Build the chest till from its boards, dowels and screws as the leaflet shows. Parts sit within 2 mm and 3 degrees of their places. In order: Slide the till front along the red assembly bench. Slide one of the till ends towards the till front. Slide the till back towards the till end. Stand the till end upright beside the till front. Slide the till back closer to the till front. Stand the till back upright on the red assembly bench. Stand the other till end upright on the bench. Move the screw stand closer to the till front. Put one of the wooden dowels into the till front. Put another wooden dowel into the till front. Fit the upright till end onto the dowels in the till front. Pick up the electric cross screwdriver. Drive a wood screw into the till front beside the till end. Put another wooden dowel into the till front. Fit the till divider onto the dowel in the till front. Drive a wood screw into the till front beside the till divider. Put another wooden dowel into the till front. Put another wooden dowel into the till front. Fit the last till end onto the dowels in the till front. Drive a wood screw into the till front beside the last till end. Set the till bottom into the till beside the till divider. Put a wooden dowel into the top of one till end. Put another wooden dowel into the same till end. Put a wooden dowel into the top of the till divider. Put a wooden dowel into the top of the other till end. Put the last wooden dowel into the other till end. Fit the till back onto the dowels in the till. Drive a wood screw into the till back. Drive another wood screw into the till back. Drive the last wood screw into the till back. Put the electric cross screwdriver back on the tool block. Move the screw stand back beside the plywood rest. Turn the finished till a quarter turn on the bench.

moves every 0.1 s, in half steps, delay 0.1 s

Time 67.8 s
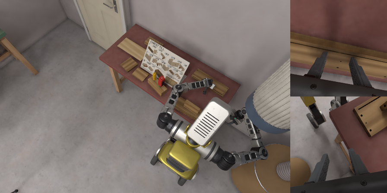C565 R657871372462592496445481581045e687832304 L642887467534585541423500564050e558826419

L500528497498500501500
L498530489495500504500e502504496
L488530468492500507500e487502503
L479530445491500508500e474504509
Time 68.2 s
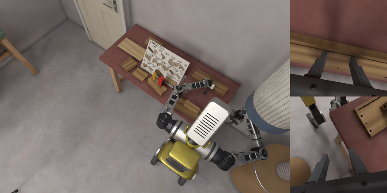C565 R657870372462592496445481581045e687832304 L643887467535584541423500564050e557825419

L471530433489500509500
L468526430488500508500
R501500502 L468526432487502509500
L470526431487502509500
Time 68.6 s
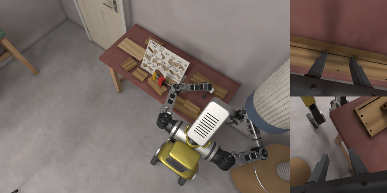C565 R657870372462592496445481581045e687832304 L638888455531587538423500564050e552825422

L471526430487502509500
L470524431487502509500
L470524431487502509500
L470524431487502509500
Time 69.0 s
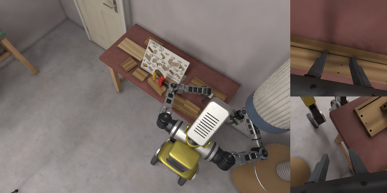C565 R657870372462592496445481581045e687832304 L633888441527591533423500564050e547825423

L467524428487502509500
L467522428487502509500
L468520430487504509500e493504501
L471520435488504508500
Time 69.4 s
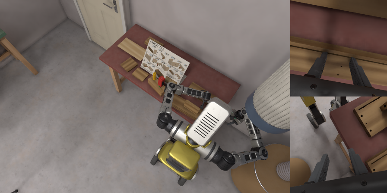C565 R657870372462592496445481581045e687832304 L627888427522594527423500563050e545825423

L478518453491502505500
L484516469493502504500
L491504487
L497490497
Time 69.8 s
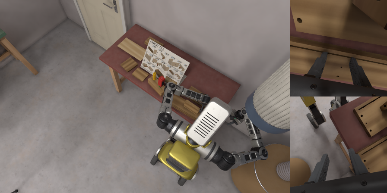C565 R657870372462592496445481581045e687832304 L623888417519596522423500564050e544825424

L497464500
L495444497
L491446492
L492460491
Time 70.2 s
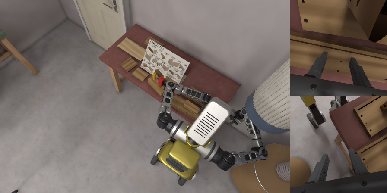C565 R657870372462592496445481581045e687832304 L622881417519596521423501564050e543822425

L496478495
hold
L498500501
hold
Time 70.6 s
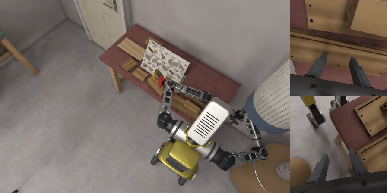C565 R657870372462592496445481581045e687832304 L621876415519596521424501565050e542819425

hold
R500500506506488500500 L497502505497500503500
R499500511511472501540 L494504511494500502540
R499500517518454503540 L489504518491500502540
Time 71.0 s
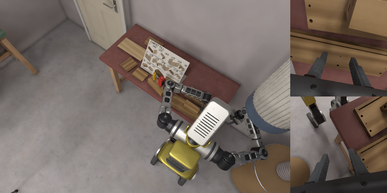C565 R657870373462592496439478576046e686832305 L620876416518597519424501564050e541819426

R498502523524436503540 L486506523487500503540
R498502525530428504525 L484506527485500505521
R497502527530426504500 L481506527485500505500
R498500528530426504500 L481506527484498503500
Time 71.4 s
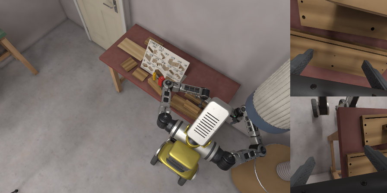C565 R656871378462592495413465534110e685833311 L617877421515598510423505564110e537820426

R499500527530424504500 L482504528484498503500
R499500527532424504500 L482502528485500505500
R497500527531424505500 L481502530485500505500
R498500525530426504500 L479500528485500505500
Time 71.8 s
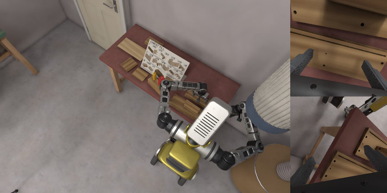C565 R656871383462592495410461480110e683833315 L613878427512599500423510563110e535820426

R498500525530426504500e492490525 L479500528485500505500
R499500527531424505500e492488525 L481498527485500505500
R498502528531424505500 L481498527485500505500
R498502528531424505500 L481498530485498505500
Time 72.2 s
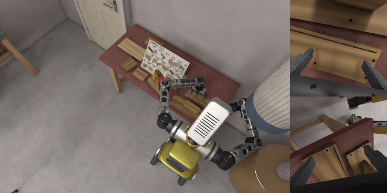C565 R655870390462592493445471421110e680831323 L608878434509599487422515561110e533820426

R499502527531426505500 L481496530485498505500
R498500528531426505500 L482494528485500505500
R497498527531424505500 L485492529487500506500
R497500527531424505500 L484492530487500506500
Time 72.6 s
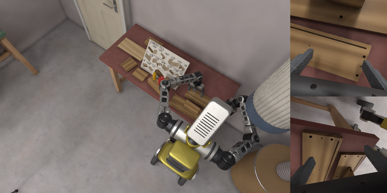C565 R655871396462592493500492400110e677829329 L604877441505597475421519559110e536820426

R498504528531426505500 L482494531485500505500
R498510528531428505500 L482496528485500505500
R498518525528430505500 L483498526488500505500
R500522518521446503500 L487500519491500505500
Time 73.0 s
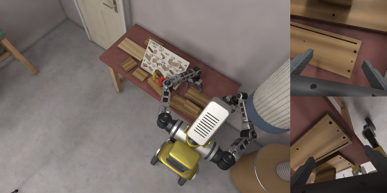C565 R654872401462592492548512413110e674829334 L601876447502594466421522557110e539819426

R500520513515464503500 L492500512494500502500
R500512506507482502500 L497500505
R500504503
hold
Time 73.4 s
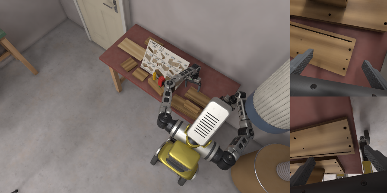C565 R654876404462592491571523433110e671829337 L599875449500592461420524555110e543819425

R500500500
R500502500 L500502500
R497510503 L503508497
R494520505 L508518493
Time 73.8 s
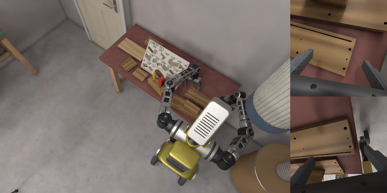C565 R654876404462592491571523433110e670829337 L599876449500592461420523556110e543819425

R490532506 L512532490
R487540506e491510502 L515542487e518512493
R490542506 L515542490
R492538507 L510536494
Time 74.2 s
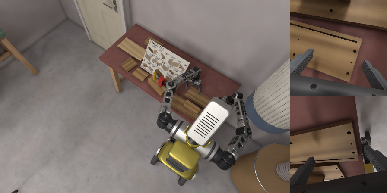C565 R652884406462592491571523433110e668831339 L602884447500592461420523555110e546822424

R491528505502502499500 L508528493
R492516507 L509518495
R489508509 L512510492
R486504515 L514504488
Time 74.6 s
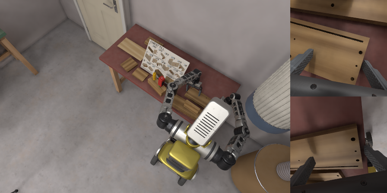C565 R650889407463592492570523432110e666833339 L604889446500592461420523556110e548824423

R486500515 L515500487
R480500517 L518500484
R476498518 L521500482
R474498519 L524500479
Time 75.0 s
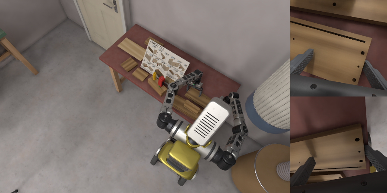C565 R649890408465593489571519432110e663832342 L604889445498593463419520556110e549825422

R474496519
hold
hold
hold
R473494521 L527496479
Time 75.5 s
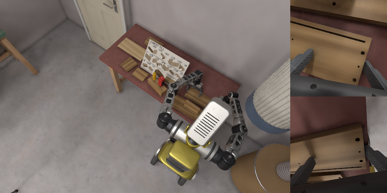C565 R649890408466593488571517432110e663832343 L604889445496593464419518556110e549825422

R471490522 L529492478
R470484520 L529486475
R470476520 L529478475
R470468520512502508500 L532470475495500488500
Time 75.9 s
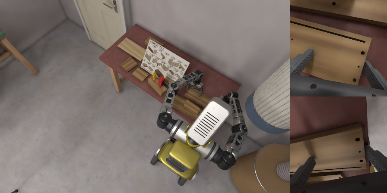C565 R649889408467593488572517432110e663832343 L604889445496593464419518556110e549824423

R469462522515500505500 L532464475498500486500
R470456523518500503500 L530458477500500482500
R470452523523502499500 L531454478506502476500
R474450525529502494500 L536454480512502474500
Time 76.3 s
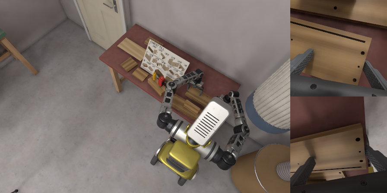C565 R649883409470595492573517434110e666830341 L605883445498595468420518557110e545822424

R477450528535500491500 L538454483516502470500
R479454531536500490500 L539456487518502466500
R482458534538500489500 L542460490518502466500
R485460537538498486500 L544464493520504465500
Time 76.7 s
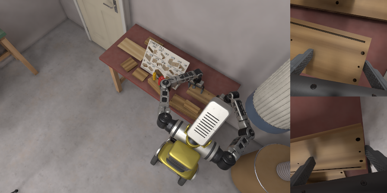C565 R651874411486598511576518437110e673828334 L607874448514598488423518561110e531818427

R487464540538498486500 L546466495521504466500
R487468543538496489500 L547470496521504466500
R490470543538496489500 L550472499521506466500
R491472545538496486500 L551476501521508466500
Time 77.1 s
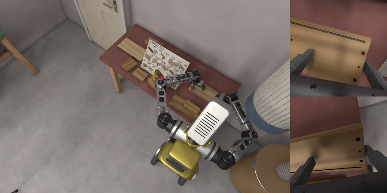C565 R655869416503595532579517442110e676827330 L610868453531595509426518565110e524818427

R492476546538494486500 L551478501521508466500
R491480548538492486500 L551482501521508466500
R490482546538492486500 L552486500524508466500
R488486545538492486500 L552490500524510466500
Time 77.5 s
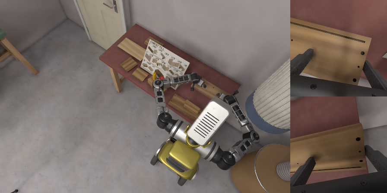C565 R661866423519584551582515445110e678829328 L616865459547584528429516569110e520820426

R487490543537492484500 L553494497522510468500
R486492541537490484500 L550496494524510469500
R483496541537488484500 L547498491525512468500
R480500538537488484500 L548504488525512468500
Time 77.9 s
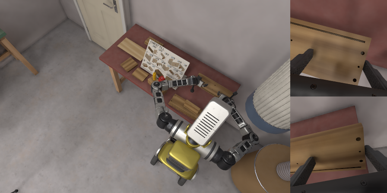C565 R665866428531569566584512448110e678832326 L620865464558569544431513571110e518824425

R478506535535488483500 L545510485524512469500
R474512531535488483500 L543514479525514471500
R468516527534486484500 L540518476523514472500
R466520524528486486500 L539524472519516476500
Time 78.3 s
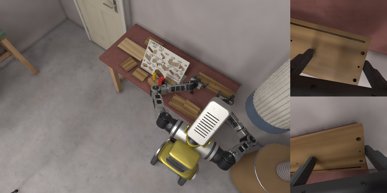C565 R668870432541547578586508450110e675839324 L623869468568547557433508574110e516835421

R461524523522484492500 L536528469514516480500
R459522522516484497500 L535526467508514485500
R457518521 L535522464
R456510519507484502500 L535514464499516493500
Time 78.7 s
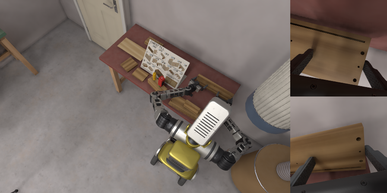C565 R669877433545532583587505451110e671847322 L624876469572532562433505574110e516847414

R456504519 L534506463
R456498519 L535502461
hold
hold
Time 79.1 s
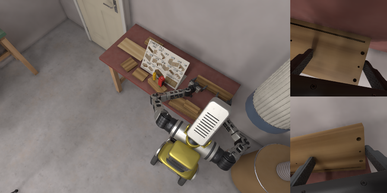C565 R669879433546530583587505450110e670849321 L624878469572531563433505574110e517850412

R459496517 L532502467
R466496513 L526502469496518495500
R474496507 L519502479
R484494500 L510500487
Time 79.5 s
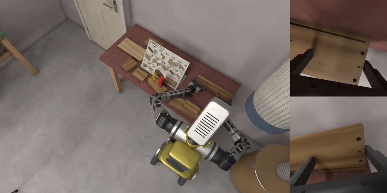C565 R669879433545530584588505452110e671849320 L623878469573530562434505575110e516850413

R495492494 L499498496
R505486488 L491492505
R517468480 L481474514
R523454478 L475456517
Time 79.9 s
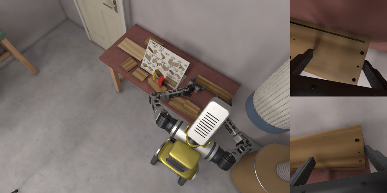C565 R669877430540530587590507457110e675847316 L622877469576530557438507578110e513846414

R517454483 L481454511
R509462489 L488466505
R506480495 L494482502
R502494499
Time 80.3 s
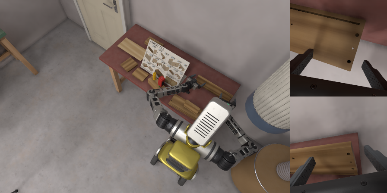C565 R672868427539530587590507457110e678843313 L618869471577530557439507579110e509840417

hold
R500500500
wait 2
R504480502 L500480506
R508460501 L494458508
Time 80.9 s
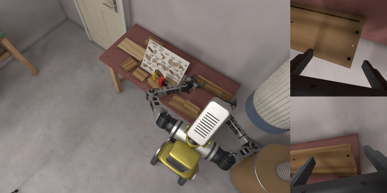C565 R673867427539530587590507457110e679842313 L618868472577530556439507579110e509838418

R511448501 L477438498
R511448501 L460428481499500498500
R508466501 L445424458
R503486500 L436424439
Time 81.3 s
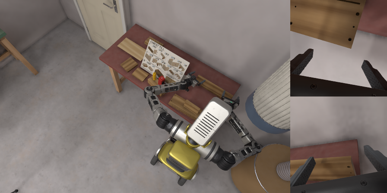C565 R675856427539530587590507457110e682837313 L611853469577530557439508579110e498828418

L444412432
L457400432
L464394434
L466398437
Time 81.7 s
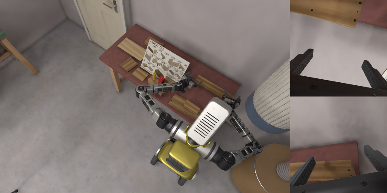C565 R675856427539530587590507457110e682836313 L601836456577530557439508579110e488819415

L475420450
L484448466
L494474484
hold
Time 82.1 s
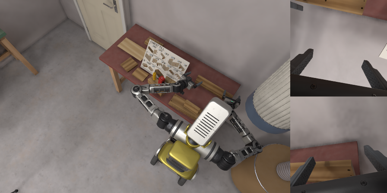C565 R675856427539530587590507457110e682836313 L595818445577530557439508579110e481811411

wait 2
L500500500
hold
R500496500 L500496500
R500484500e502482499 L500484500e500486500
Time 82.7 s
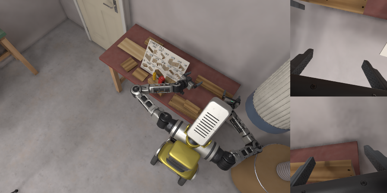C565 R675856427539530587590507457110e682836313 L595817444577530556439508579110e481811411

R502468499e502464499 L500466500e500468500
R500454500e502456499 L500454500e500458500
R500450500e503454500 L500448500e501458502
R500456500e501458502 L500456500e500460500
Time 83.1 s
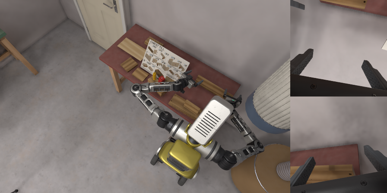C565 R675849427539530587590507457110e682830313 L595810444577530556439508579110e482805411

R500462500e500462500 L500462500e500462500
R500464500e500462500 L500464500e500462500
R500466500e500464500 L500466500e500464500
R500476500e497470500 L500476500e499466498
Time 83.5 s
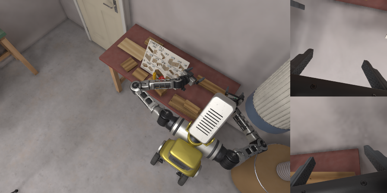C565 R675838427539530587590507457110e683819313 L595800444577530556439508579110e482794411

L500490500
hold
L500502500
hold
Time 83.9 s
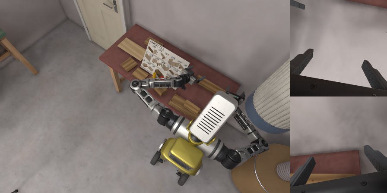C565 R675837427539530587590507457110e682817313 L595798444577530556439508579110e481792411

hold
B499500501
B496500507
B491500516
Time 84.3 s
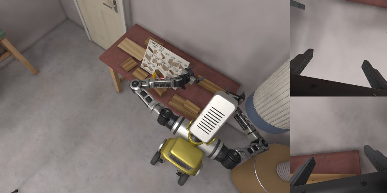C565 R675837427539530587590507457110e682817314 L594798444577530557439508579110e480792410

B485500527
R497498500 L496498498 B479499536
R496498501 B474499545
B470499553
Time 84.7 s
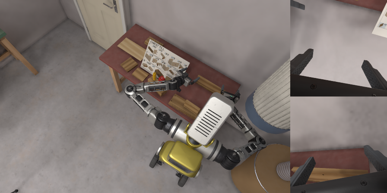C565 R662837430532530590593507464110e678817317 L581798441572530562433508574110e470792399

L497500499 B466498560
B462497566
R499498498 B460497571
B458497575
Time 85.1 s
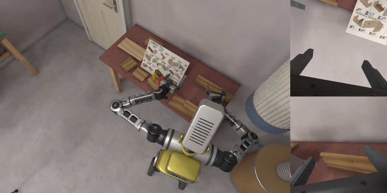C565 R631837433515530594598507482110e667817325 L549798429560530574421508560110e448792367

B457497577
B456497578
B457497577
B458497575
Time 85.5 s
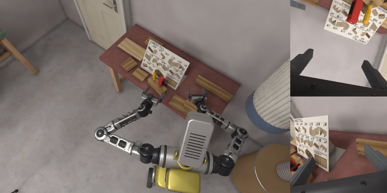C565 R586836427490530595599507508110e648817333 L508798400538530588408508537110e426792308

B459497572
B462497568
B465498563
B469499556
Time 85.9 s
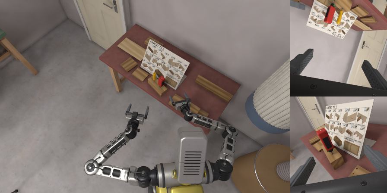C565 R555836414472530591596507528110e636817334 L484798373520530593402508518110e421792273

B473499548
R502502500 B478499539
R504502503 L502500502 B483499529
L501500504 B489500520
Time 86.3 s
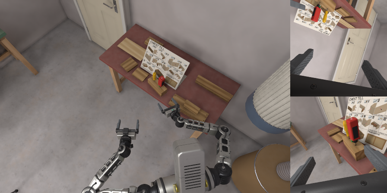C565 R533836401458530586591507542110e625817334 L469798349506530595400508503110e422792241

R502500502 B495500510
R502500502 L501502504 B501500504
B507500506
B513501513
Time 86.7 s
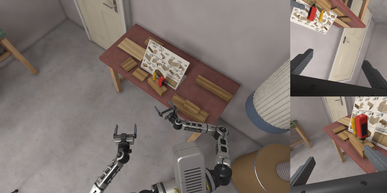C565 R528836398454530584589507546110e622817335 L465798344502530595400508499110e423792234

B520501520
R496502499 L496500499 B526501527
B532501533
B538501538
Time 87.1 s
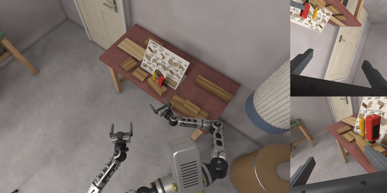C565 R516836404450530581586507551110e614817346 L457798346496530595401508493110e421792234

B543501543
B548502549
R498500499 B553503553
B558503557
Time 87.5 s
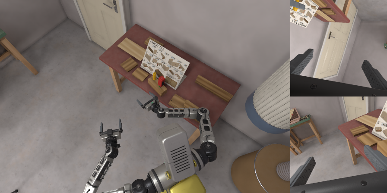C565 R483836416438530572577507563110e585817378 L434798350481530594403508478110e415792234

R497500501 B561503561
B564504564
B566504567
L497502498 B568504569
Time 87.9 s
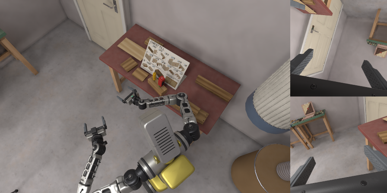C565 R440836425425530559564507577110e546817408 L404798351464530588409508460110e408792233

B570505570
B571505570
B570505571
B570505571
